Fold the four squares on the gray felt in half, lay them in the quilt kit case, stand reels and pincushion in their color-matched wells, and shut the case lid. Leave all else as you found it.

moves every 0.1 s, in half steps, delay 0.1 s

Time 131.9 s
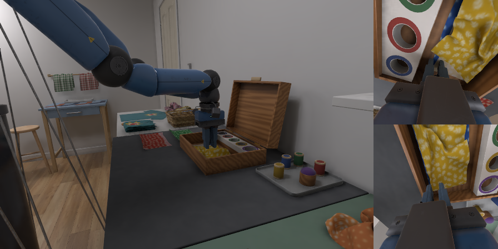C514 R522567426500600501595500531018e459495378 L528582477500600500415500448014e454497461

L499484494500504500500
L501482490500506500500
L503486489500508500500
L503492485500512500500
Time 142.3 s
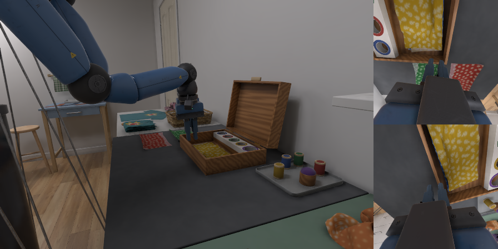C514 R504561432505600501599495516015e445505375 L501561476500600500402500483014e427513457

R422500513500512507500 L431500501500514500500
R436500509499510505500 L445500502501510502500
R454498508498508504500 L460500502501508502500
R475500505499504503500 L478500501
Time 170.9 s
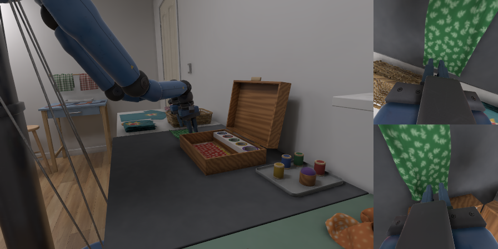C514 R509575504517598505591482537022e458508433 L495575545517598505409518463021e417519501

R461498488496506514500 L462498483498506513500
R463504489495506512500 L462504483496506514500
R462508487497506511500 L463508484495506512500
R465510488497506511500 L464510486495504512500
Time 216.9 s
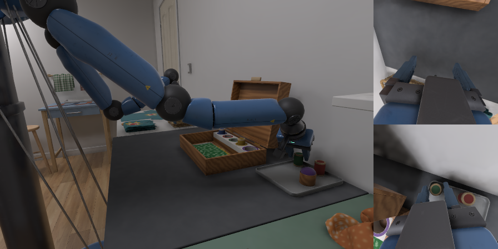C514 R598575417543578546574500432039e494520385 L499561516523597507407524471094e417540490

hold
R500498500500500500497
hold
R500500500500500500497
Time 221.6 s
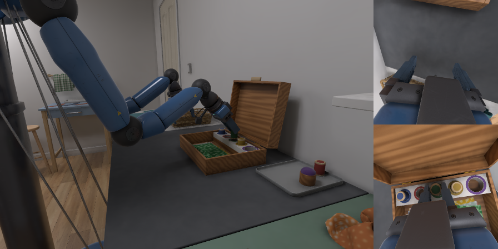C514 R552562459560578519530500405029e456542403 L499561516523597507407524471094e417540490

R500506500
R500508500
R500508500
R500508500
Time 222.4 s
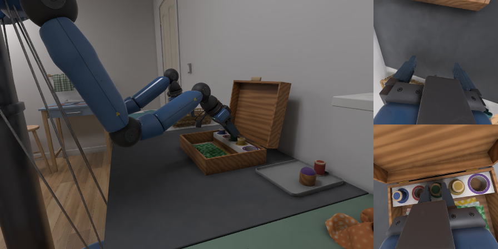C514 R552565459560578519531500405029e455543402 L499561516523597507407524471094e417540490

R500510500500502500500
R500510500
R500508500
R500508500
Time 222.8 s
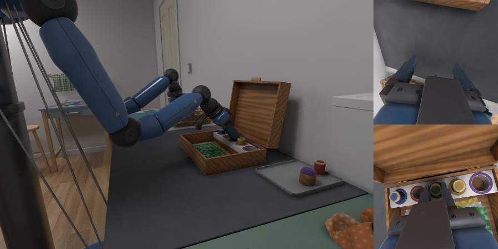C514 R552568459560578519530500405029e455543402 L499561516523597507407524471094e417540490

R500506500
hold
hold
R498500501500500500511
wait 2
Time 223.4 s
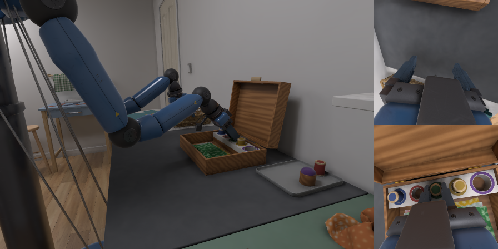C514 R552569459560578519530500404029e455543402 L499561516523597507407524471094e417540490

R499500498
hold
hold
hold
R497490499
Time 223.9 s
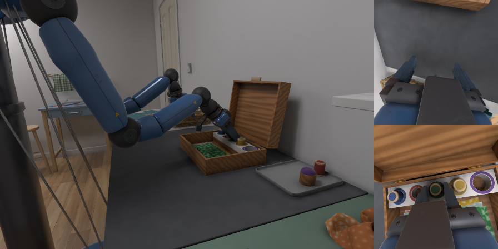C514 R552569459560578519530500405040e454543402 L499561516523597507407524471094e417540490

R494480497
R491474496
R489472497
R491472496
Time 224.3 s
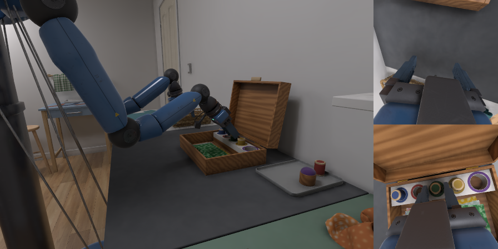C514 R551566458560578519530500405040e454543402 L499561516523597507407524471094e417540490

R494476494
R501482481
R508486465500500500503
R517488442
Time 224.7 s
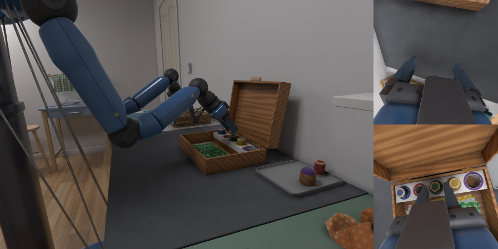C514 R550560456560578519530500405040e454544401 L499561516523597507407524471094e417540490

R526488420
R530490409499500503500
R532492403
R530494404
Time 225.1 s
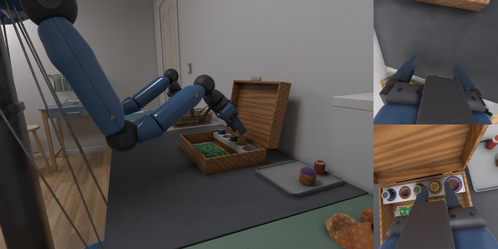C514 R555558440559578519530500405043e455544396 L499561516523597507407524471094e417540490

R530496411
R532498419498500501500
R537498428499500503500
R543500434499500503500
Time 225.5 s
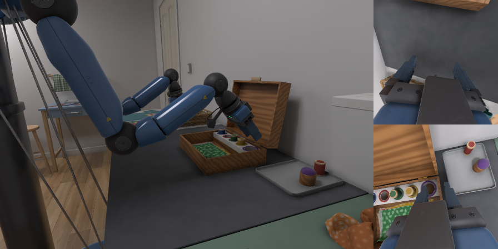C514 R562557420559579519530500405043e457544390 L499561516524597507407524471094e417540490

R551502436
R556502442498502501500
R558502448499502503500
R555502459499500503500
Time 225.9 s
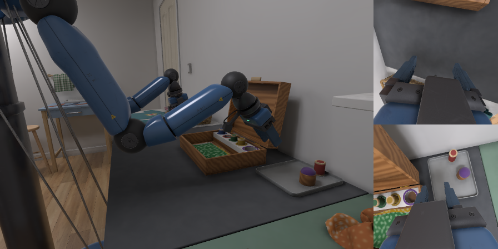C514 R573558406557580518530500405043e466541386 L499561516523597507407524471094e417540490

R549504469498500501500
R547506477498500501500
R546510487
R547516494
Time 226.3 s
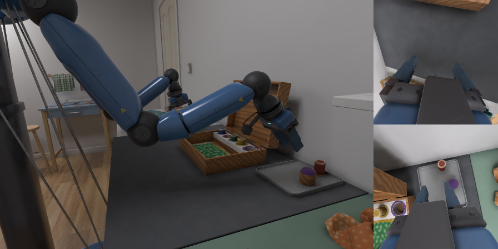C514 R584559398556581518530500405043e475536384 L499561516523597507407524471094e417540490

R548522495498500501500
R546522496
R541522499
R533520502
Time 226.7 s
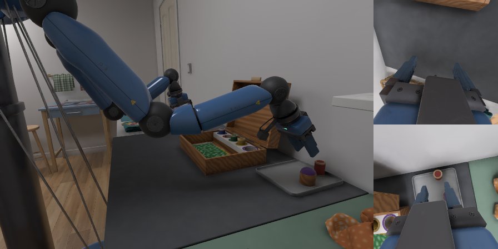C514 R595563397555582517530500405043e484530384 L499561516523597507407524471094e417540490

R525514499
R513506499500500500500
hold
hold
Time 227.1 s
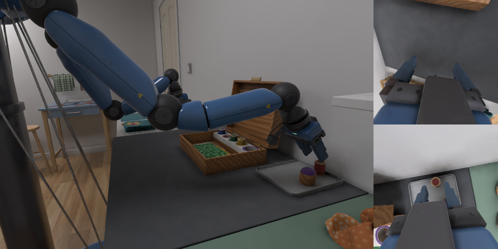C514 R601567397555582517530500405043e489526384 L499561516523597507407524471094e417540490

hold
R504506502
R509512504
R514518504
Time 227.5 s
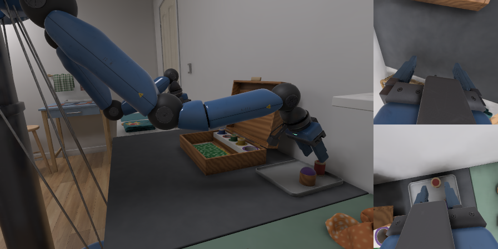C514 R601568397555582517530500405043e489525384 L499561516523597507407524471094e417540490

R514522504
R515520505
R514520504
R511516503
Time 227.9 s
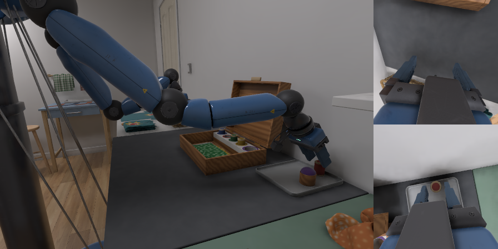C514 R605573398555582517530500405043e492522384 L499561516523597507407524471094e417540490

R508512502
hold
hold
hold
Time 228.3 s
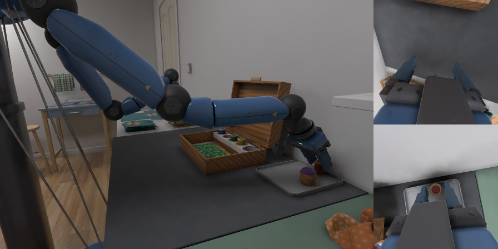C514 R606575399555582517530500405043e494520385 L499561516523597507407524471094e417540490

hold
R500500500500502500497
hold
hold
R500498500500500500497
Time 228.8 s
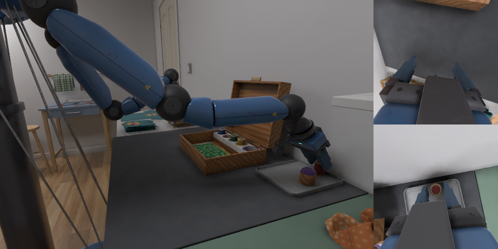C514 R606575399555582517530500405040e494520385 L499561516523597507407524471094e417540490

hold
R499498498500500500497
hold
R500500500500500500497
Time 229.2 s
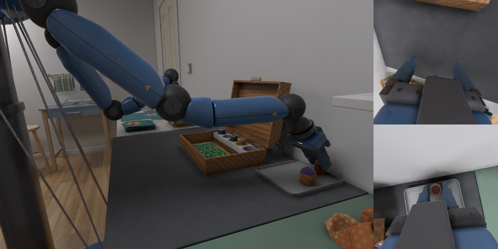C514 R606575399555582517530500405034e494520385 L499561516523597507407524471094e417540490

hold
R498498501500500500497
hold
R500500500500500500497
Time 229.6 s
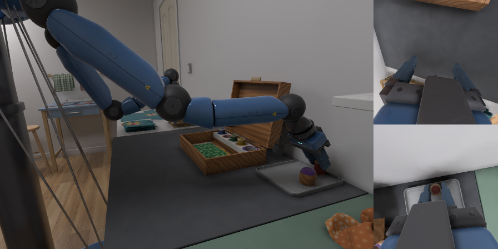C514 R606575399555582517530500405030e494520385 L499561516523597507407524471094e417540490

hold
hold
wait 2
R496488500
R491478501
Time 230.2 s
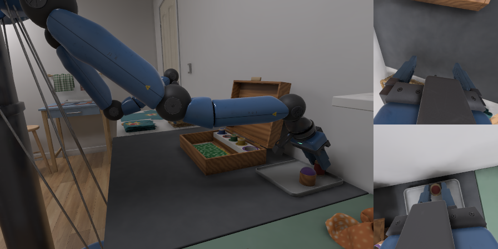C514 R606575399555582517530500405029e494520385 L499561516523597507407524471094e417540490

R488472500
R487470501
R487470501
R482472501
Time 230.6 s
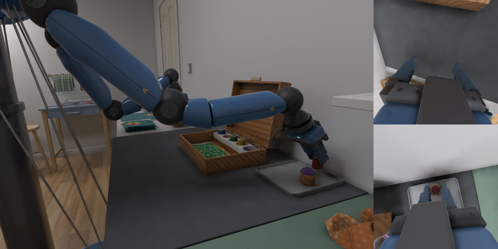C514 R604569399555582517530500404029e492523385 L499561516523597507407524471094e417540490

R475476501
R468478500
R454480501
R446480503
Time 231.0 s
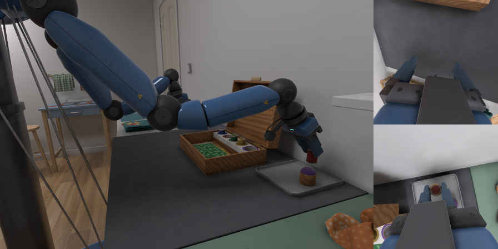C514 R598564399555582517530500404029e487527385 L499561516523597507407524471094e417540490

R441482506
R439484510
R441486513
R444488519
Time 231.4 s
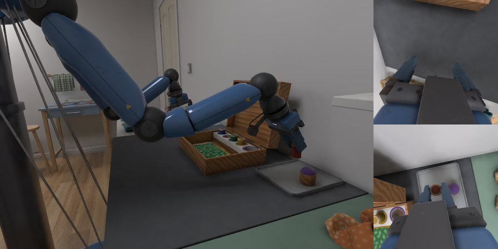C514 R586560400555582517529500404029e477535385 L499561516523597507407524471094e417540490

R443488529
R441486541
R440486556
R440488567
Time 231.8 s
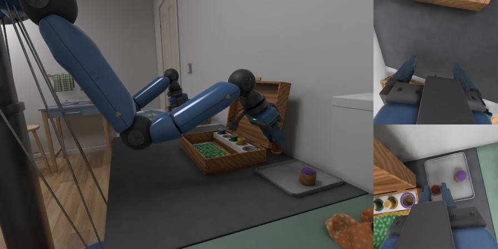C514 R573557407555582517529500404029e468540387 L499561516523597507407524471094e417540490

R446490575
R456492579
R464496581501498502500
R471496582
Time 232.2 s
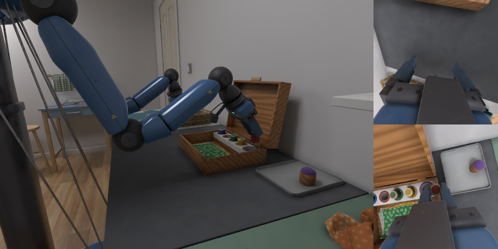C514 R561555423555582517529499404029e461543392 L499561516523597507407524471094e417540490

R473498585
R471498590
R471498590
R474498587
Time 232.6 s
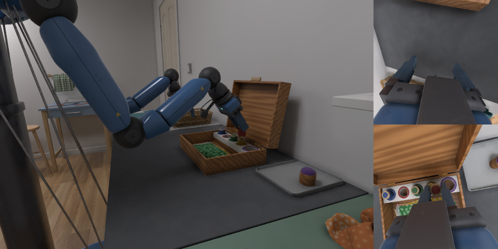C514 R555554442555582517530500405029e460542399 L499561516523597507407524471094e417540490

R477498580
R478500570
R483498558
R488498546
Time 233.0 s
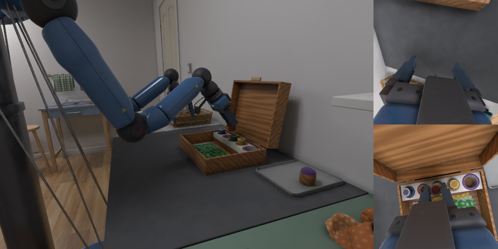C514 R549554460555582517530500405029e460540406 L499561516523597507407524471094e417540490

R492506535
R496514525
R499524522
R501528518
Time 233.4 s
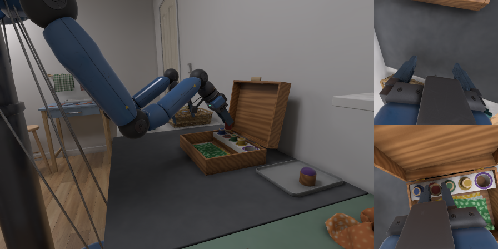C514 R548556468555582517530500405029e460539410 L499561516523597507407524471094e417540490

R501526513
R501522509
R500512504
hold
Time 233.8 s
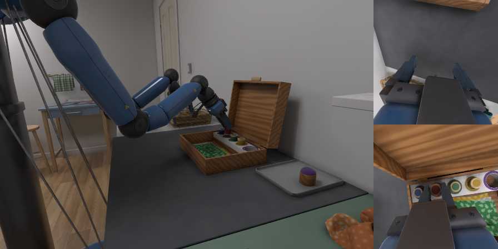C514 R548562472555582517530500405029e460539411 L499561516523597507407524471094e417540490

hold
hold
R500502500
R498506501
R497508499
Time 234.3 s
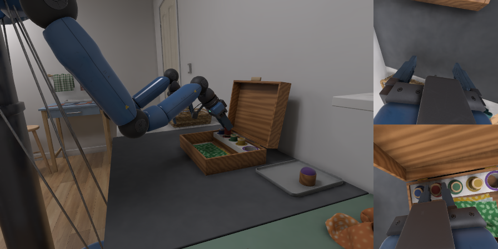C514 R548562472555582517530500405029e460539411 L499561516523597507407524471094e417540490

R499510498
R500510500
R500510500
R500510500
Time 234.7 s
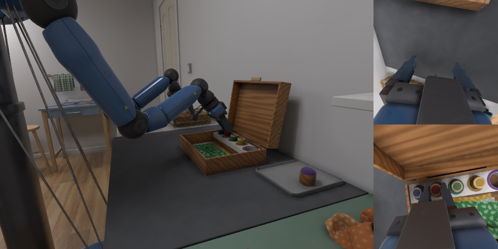C514 R548564472555582517530500405029e459539410 L499561516523597507407524471094e417540490

R500510500
R500508500
R500510500
R500510500
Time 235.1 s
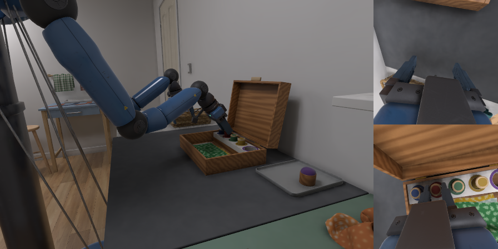C514 R548567472555582517530500405029e459539410 L499561516523597507407524471094e417540490

R499510498
R499506498
R500504500
hold
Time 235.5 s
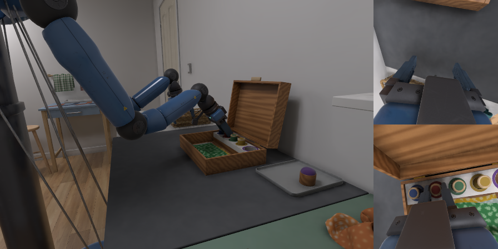C514 R548569472555582517530500405029e458540410 L499561516523597507407524471094e417540490

R498502501
hold
hold
R500502500500500500511
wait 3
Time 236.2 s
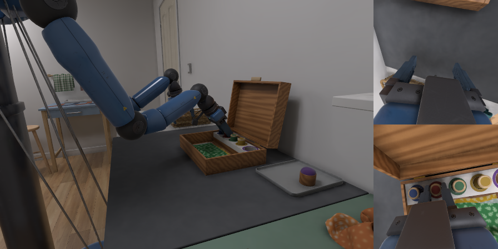C514 R548569472555582517530500405029e458540410 L499561516523597507407524471094e417540490

R500500500
hold
hold
hold
R496488498
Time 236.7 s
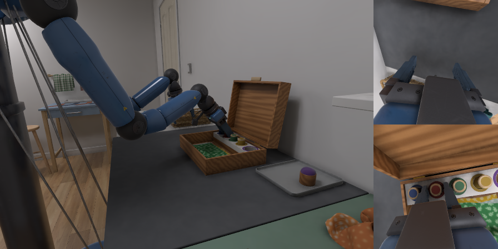C514 R548569472555582517530500405040e458540410 L499561516523597507407524471094e417540490

R492478498
R489474497
R490470494
R491472496
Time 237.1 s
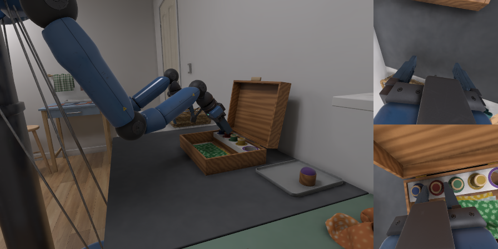C514 R546565471555582517530500405040e458540410 L499561516523597507407524471094e417540490

R493478495
R500484488
R506488478499500503503
R509490464499500505500
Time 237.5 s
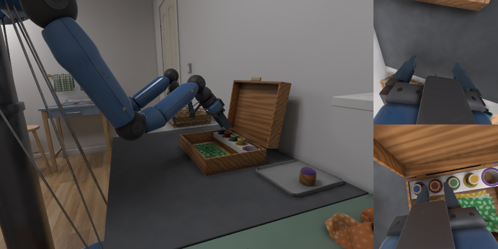C514 R546560469555582517530500405040e458540409 L499561516523597507407524471094e417540490

R516490452499500505505
R520492438499500505500
R522492427497500506503
R526494418497500506500
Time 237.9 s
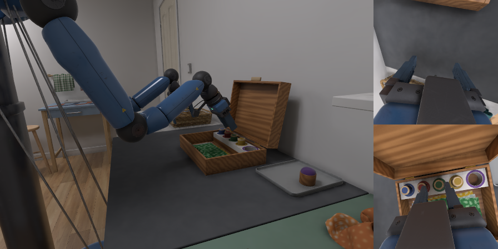C514 R549558457551585516530500405047e459540406 L499561516523597507407524471094e417540490

R529494414498500508500
R528496412498502508500
R528496412497502506503
R527498415495500507500
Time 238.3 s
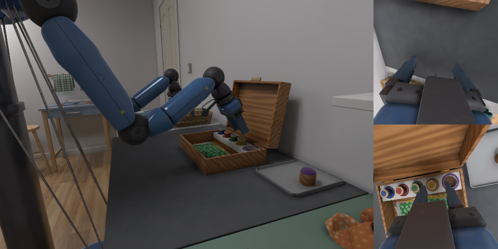C514 R555557438546588515530500405050e463541399 L499561516523597507407524471094e417540490

R528498417496500509500
R532500419496500509500
R535500417496500509504
R541500416498500508500
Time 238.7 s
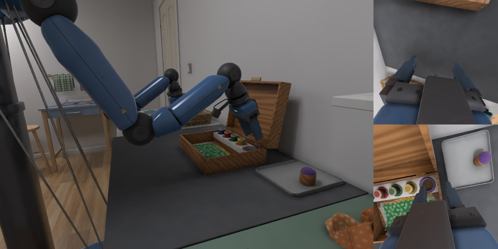C514 R562557420540591513530500405054e468539394 L499561516524597507407524471094e417540490

R548502415496500509500
R551504417496500509500
R551504424496502509504
R546504436497502506500
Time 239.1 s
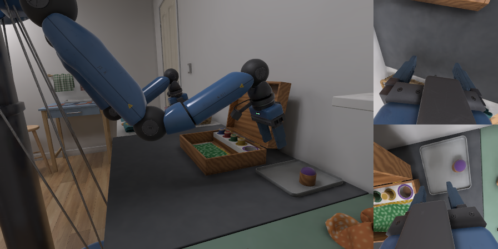C514 R572558401533594511530500405058e478534388 L499561516524597507407525471094e417540490

R541506446497500506500
R534512459
R531514470499500503500
R526520478499500503500
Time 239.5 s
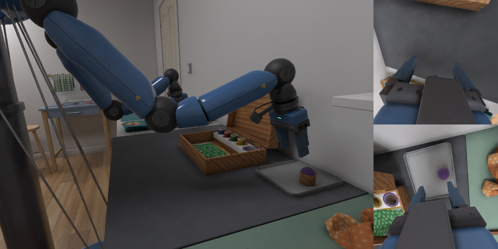C514 R581560390529595509530500405058e487527383 L499561516523597507407524471094e417540490

R526524481499500503500
R521522484
R515516489498500501500
R507510496
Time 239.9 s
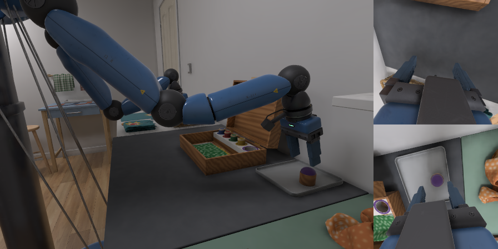C514 R586565386527596509530500405058e492523381 L499561516523597507407524471094e417540490

R502500499
hold
hold
R503508501
